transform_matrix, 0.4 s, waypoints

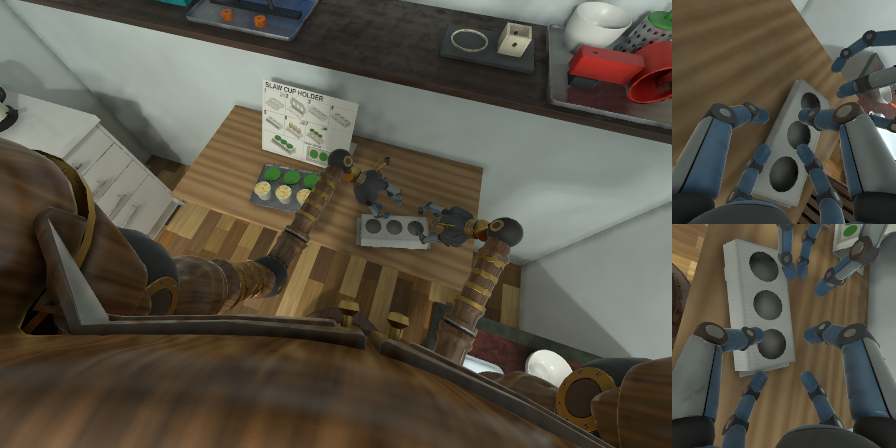R 570 -215 970, 36 49 -79, 82 -57 2, 84, tips 0 -52 179, 52 0 179, 0 52 179, -51 0 179. L 625 -59 958, 4 -68 -74, 0 -74 68, 64, tips 0 42 179, 42 0 179, 0 -42 179, -42 0 178. Camera 95 14 1821, 42 11 -90, 24 -97 0
right matrix: 0.437 0.823 0.363 0.570 0.661 -0.567 0.492 -0.215 0.611 0.025 -0.791 0.970; gripper: 0.084; thumb: 0.000 -0.052 0.179; index: 0.052 0.000 0.179; middle: 0.000 0.052 0.179; ring: -0.051 0.000 0.179
left matrix: 0.999 0.003 0.045 0.625 0.032 -0.737 -0.676 -0.059 0.031 0.676 -0.736 0.958; gripper: 0.064; thumb: 0.000 0.042 0.179; index: 0.042 0.000 0.179; middle: 0.000 -0.042 0.179; ring: -0.042 0.000 0.178

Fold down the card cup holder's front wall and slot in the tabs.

right matrix: 0.325 0.667 0.670 0.538 0.733 -0.626 0.268 -0.189 0.598 0.404 -0.692 0.969; thumb: 0.000 -0.051 0.179; index: 0.051 0.000 0.179; middle: 0.000 0.051 0.179
left matrix: 0.994 0.100 0.034 0.641 0.097 -0.740 -0.666 -0.113 -0.042 0.666 -0.745 0.939
